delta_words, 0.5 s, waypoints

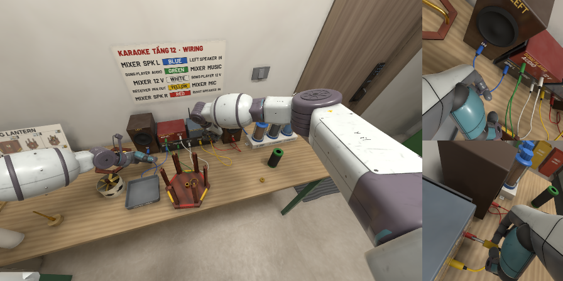R -7 626 627, -28 96 5, 95 26 19, 0, tips 25 44 132, 27 71 135, 9 56 78. L -293 620 471, 90 41 12, 40 -71 -58, 15, tips 24 -33 133, 26 -83 135, 9 -54 93. Base. Head 0 45. Camera 740, 0 71 71, 100 0 0

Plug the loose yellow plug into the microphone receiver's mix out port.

R left 2 away 9 tipaway 0t503513494i503487493m500499500 L right 0 tipaway 0 open 1t500500500i499500500m500500500 B500500500 E500500
